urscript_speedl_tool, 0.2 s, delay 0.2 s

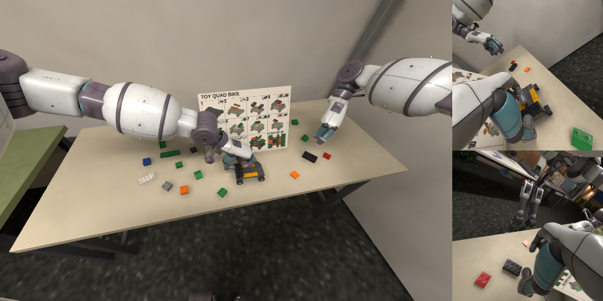R 417 479 463, 1 100 0, -62 1 -78, 26, tips 24 26 133, 25 90 135, 9 55 93. L 54 544 351, 1 100 -1, -99 1 -16, 17, tips 24 -32 133, 26 -84 136, 9 -55 93. Base. Head 6 51. Camera 606, 0 77 63, 100 0 0

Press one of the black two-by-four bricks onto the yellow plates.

speedl(in_tool([0.000, 0.000, 0.000, 0.00, 0.00, 0.00]), a=5) # right
rq_move(200) # right
set_thumb([0.000, 0.000, 0.000]) # right
set_index([0.000, 0.000, 0.000]) # right
set_middle([0.000, 0.000, 0.000]) # right
speedl(in_tool([-0.002, -0.002, -0.004, 0.10, -0.08, 0.05]), a=5) # left
rq_move(233) # left
set_thumb([0.000, -0.008, 0.000]) # left
set_index([-0.001, 0.014, 0.000]) # left
set_middle([0.000, 0.000, 0.000]) # left
set_base([0.000, 0.000, 0.00])
set_head([0.00, 0.00])
